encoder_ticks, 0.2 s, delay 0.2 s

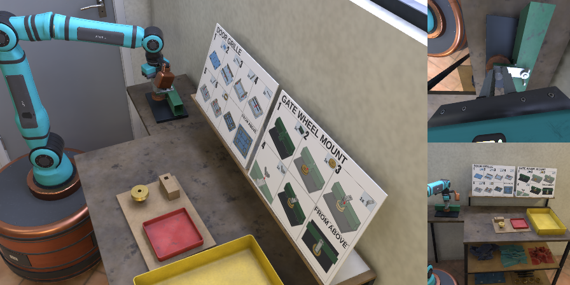R joints 17 -6 108 0 78 59, 572 -152 104, 0 0 -100, 97 26 0, 17. Base. Camera 176 -1670 1123, 30 70 -65, 92 -39 0
2237,1978,3273,2049,2935,2714,17,0,0,2048

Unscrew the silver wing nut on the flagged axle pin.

2249,1943,3307,2047,2941,2702,0,0,0,2048
